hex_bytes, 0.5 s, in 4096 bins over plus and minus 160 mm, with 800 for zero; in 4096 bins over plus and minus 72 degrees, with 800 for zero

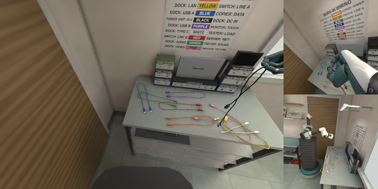R 446 236 349, -84 54 0, -1 -1 100, 0, tips 18 39 107, 19 50 108, 7 45 63, -10 43 56, -22 42 51. Base. Head 1 46. Camera 1499, 0 73 68, 100 0 0

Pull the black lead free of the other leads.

800800800800800800FFF800800800800800800800800800800800800800800800800800800800800
